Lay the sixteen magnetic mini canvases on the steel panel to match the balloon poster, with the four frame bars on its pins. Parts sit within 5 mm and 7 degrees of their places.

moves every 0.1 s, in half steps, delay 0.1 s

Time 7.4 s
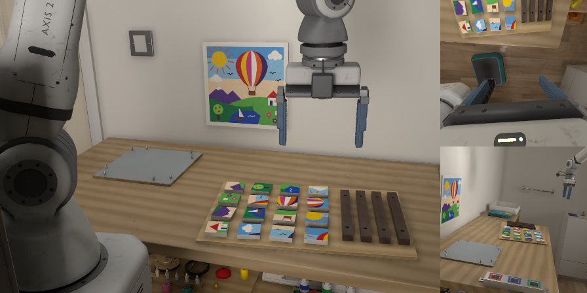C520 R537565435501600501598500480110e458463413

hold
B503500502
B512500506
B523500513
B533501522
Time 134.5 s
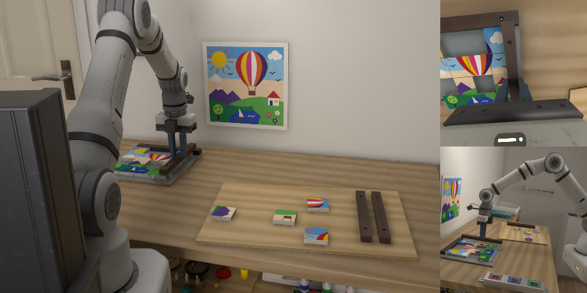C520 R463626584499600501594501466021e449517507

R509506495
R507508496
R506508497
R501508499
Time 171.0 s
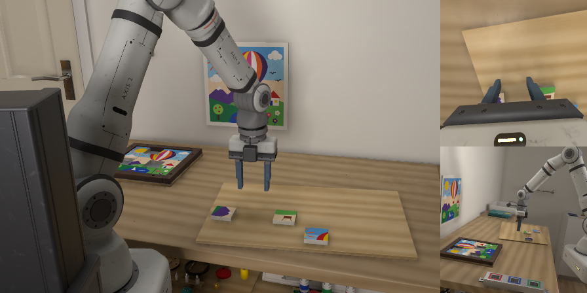C520 R519625516500600502596501473055e472500469

R572504398499498499500
R572506398499496499500
R569508401
R563508412
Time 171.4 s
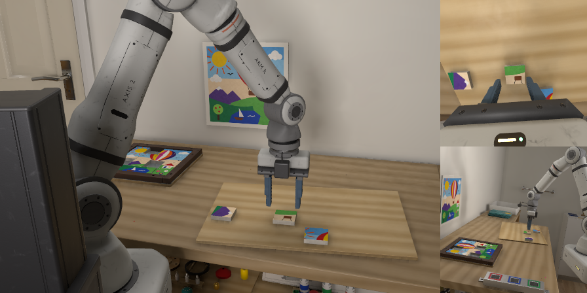C520 R534626493500600502597501476055e479501460

R554506426499498499500
R541506447
R527506464
R514502482
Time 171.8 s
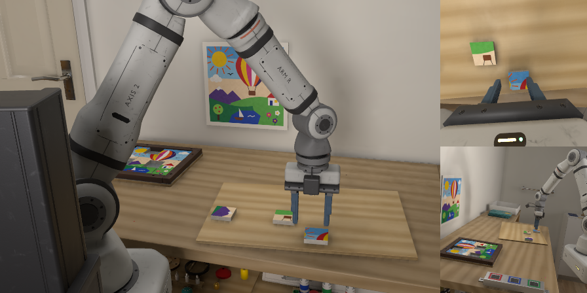C520 R545627479500600502597500477055e484503455

hold
R500500500
hold
R500504500
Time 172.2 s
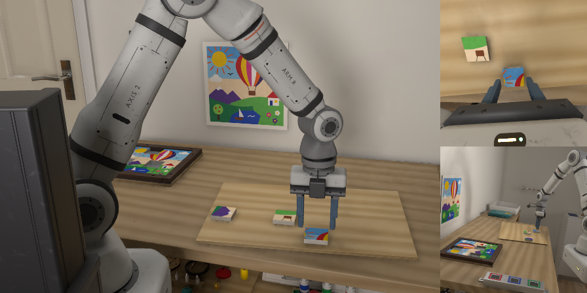C520 R546628478501600501597500477055e484503455

R500514500
R501526501
R501526501
R500516500
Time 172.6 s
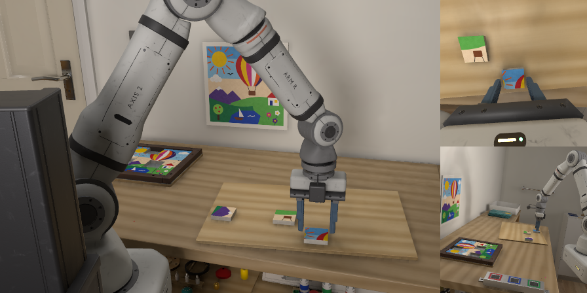C520 R546632478500600501597500477055e487504456

hold
R500500500
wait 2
R500500500500500500485
hold
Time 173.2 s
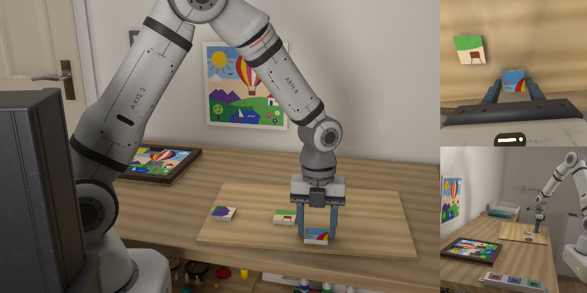C520 R546633478501600501597500477055e488505456

hold
hold
hold
hold
R500490500
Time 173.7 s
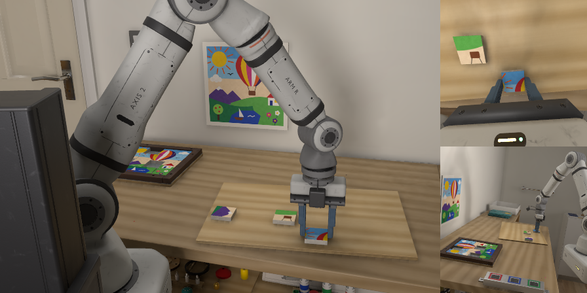C520 R546633478501600501597500477046e488505456

R500474500
R495468507500500500490
R485476519
R473484536
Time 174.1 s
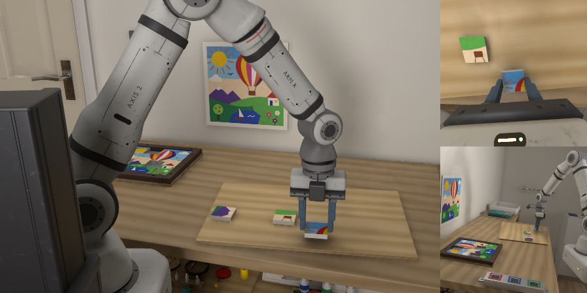C520 R545628479501600501597500477046e484502456

R458486555
R446488571500502500500
R434490588
R428490596501502501500
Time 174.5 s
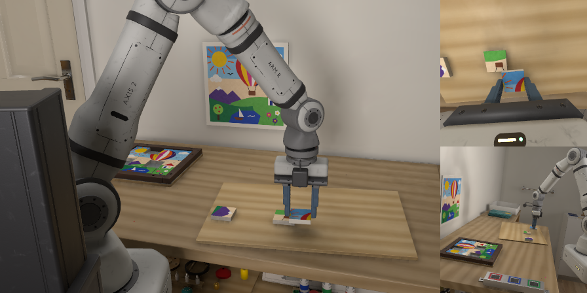C520 R535625492501600501597499476046e477500462

R426492597501502501500
R425494596501502501500
R426496597501502501500
R425496599501504501500
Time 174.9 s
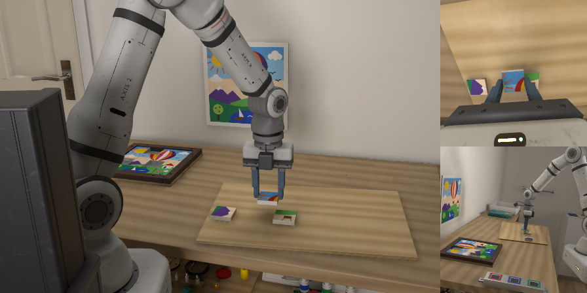C520 R521624510500600501597500475046e471499468

R425498599
R426498597
R426498597500502500500
R428498599
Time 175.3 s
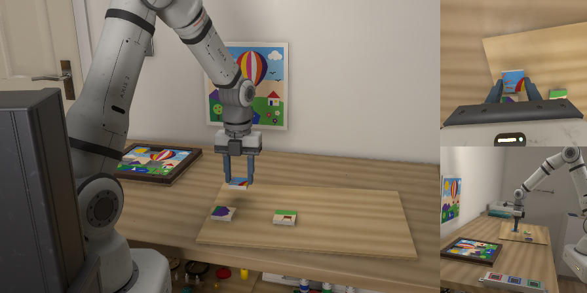C520 R502623534500600501596500473046e463501479

R425500599501502501500
R428500599501504501500
R426502597
R428502599501502501500
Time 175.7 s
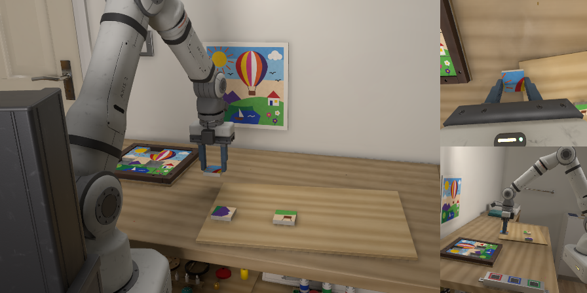C520 R486623555500600501596500470046e457506491

R426502597501502501500
R426502597
R425504599501502501500
R426506597
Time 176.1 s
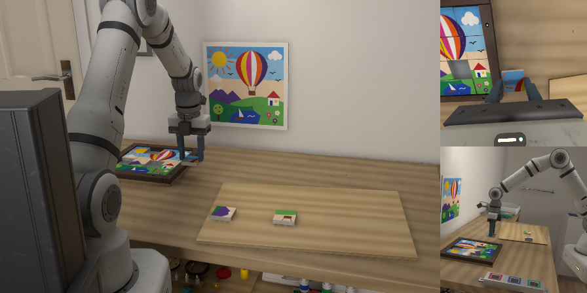C520 R472623574500600501595501470046e452511500

R426506597500502500500
R426506597501504499500
R426506597
R434506591501502501500
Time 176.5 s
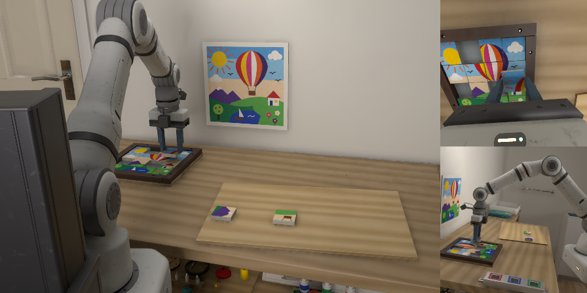C520 R453625598500600500594500467046e443526517

R443508580501502501500
R453508562
R466504542
R482502525
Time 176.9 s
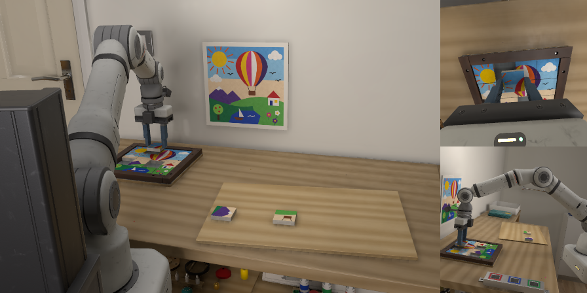C520 R441626613499600501594501466046e438539525

R494502511
R499500501
hold
hold
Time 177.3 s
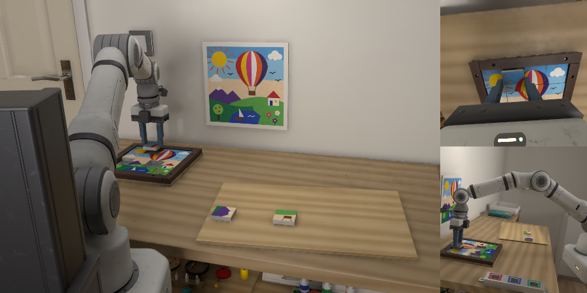C520 R439627615499600501594501466046e438541526

hold
R501506499
R503512500
R503512500
R501510501
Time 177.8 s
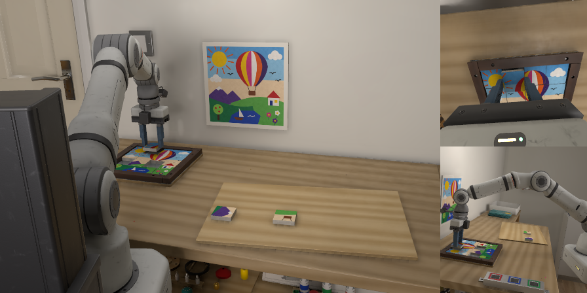C520 R440628616499600501594501466046e438541527

R500510500
R500512500
R500510500
R500506500
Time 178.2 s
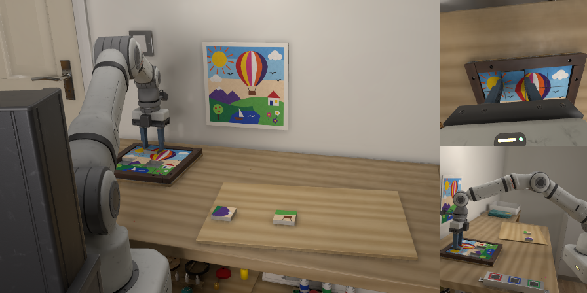C520 R440631616499600501594501466046e438542527

R500502500
hold
hold
R500498500500500500510
R500500500500500500509
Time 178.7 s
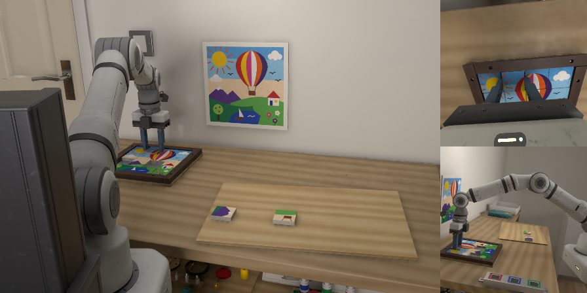C520 R440631616499600501594501466046e438543527

hold
hold
R500490500
R500474500
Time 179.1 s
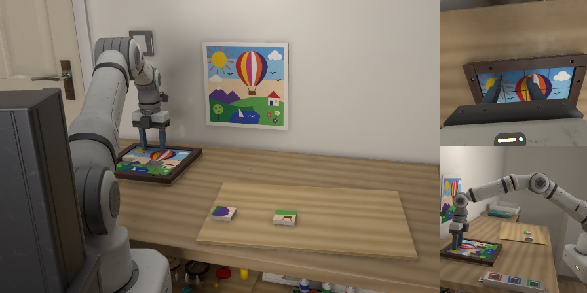C520 R440631616499600501594501466055e438543527

R503470492
R509482478
R522492458
R532492438
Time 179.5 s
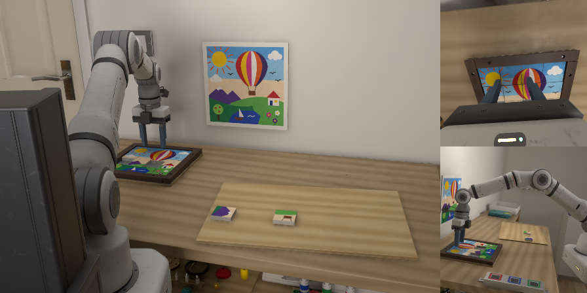C520 R442627611499600501594501466055e439536523

R543488417
R550488400500498500500
R554492391
R556492389
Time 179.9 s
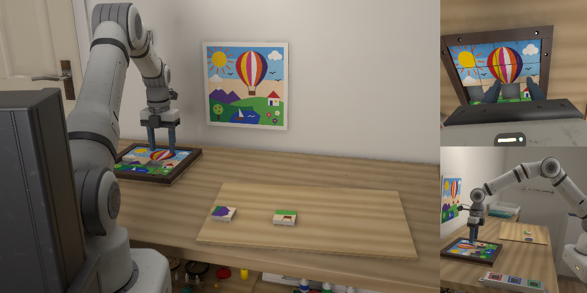C520 R453625591499600502594501467055e444519510

R556494389
R557496388
R557498388499498499500
R556498389
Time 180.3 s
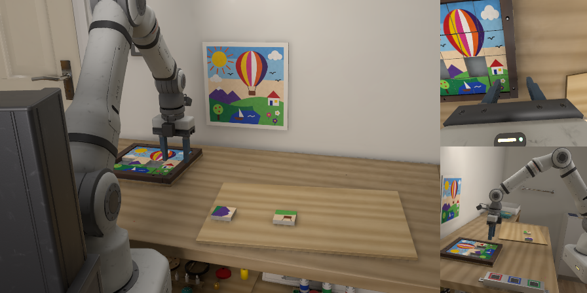C520 R464624570499600502594501467055e448510499

R556500389
R556500389
R556502389497498500500
R556504389
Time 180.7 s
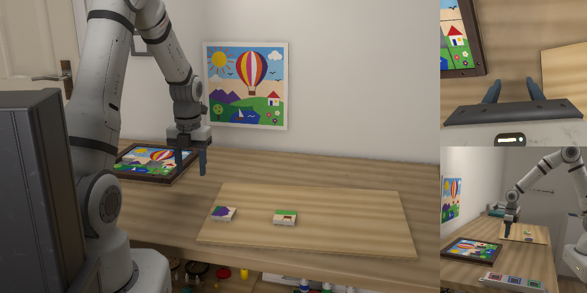C520 R478624542500600501595501468055e453500482

R557506391
R557506391
R553508398
R545508410
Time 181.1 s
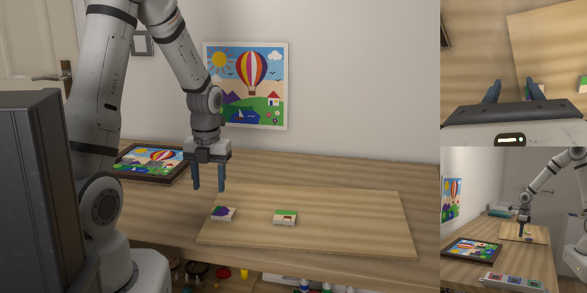C520 R488626522500600501595501469055e456496472

R537508431499498499500
R526508452
R515506472
R506502489
